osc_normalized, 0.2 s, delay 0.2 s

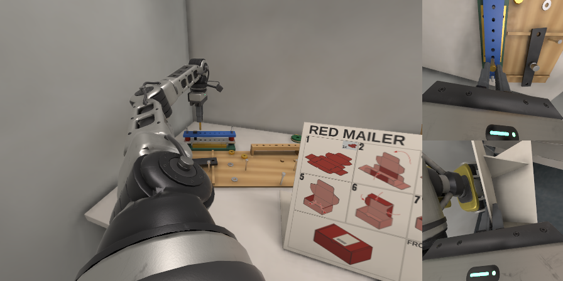R 242 -111 174, -46 35 -81, 87 0 -49, 3. L 205 737 151, 0 0 -100, -48 -88 0, 13. Base. Head 74 29. Camera 66 87 404, 25 84 -48, 96 -28 0

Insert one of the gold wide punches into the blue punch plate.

[0.000, 0.000, 0.000, 0.000, 0.000, 0.000, 1.00, 0.000, 0.001, -0.038, 0.000, 0.000, 0.000, 1.00, 0.000, 0.000, 0.000, 0.000, 0.000]
